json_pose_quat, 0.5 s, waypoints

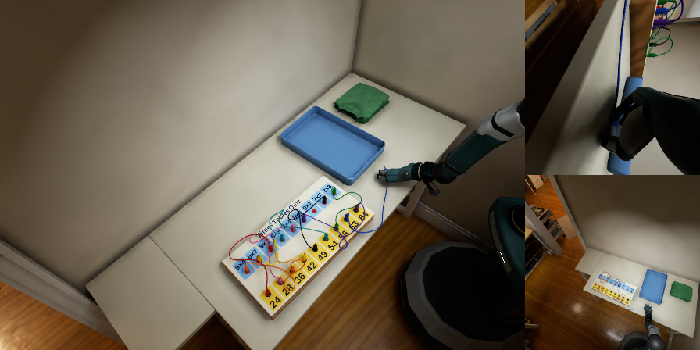R 469 -240 2, 22 -72 -66, 96 29 0, 2, tips 17 35 106, 18 61 107, 6 44 74. Base. Camera 760 633 1098, 14 -59 -79, -99 -13 -8
{"arm": {"position": [0.469, -0.240, 0.002], "rotation": [0.333, 0.542, 0.733, -0.243], "gripper": 0.002, "thumb": [0.017, 0.035, 0.106], "index": [0.018, 0.061, 0.107], "middle": [0.006, 0.044, 0.074]}, "base": [0.000, 0.000, 0.000]}

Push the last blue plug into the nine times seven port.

{"arm": {"position": [0.468, -0.240, 0.028], "rotation": [0.328, 0.543, 0.734, -0.243], "gripper": 0.000, "thumb": [0.019, 0.047, 0.099], "index": [0.021, 0.047, 0.101], "middle": [0.006, 0.044, 0.069]}}
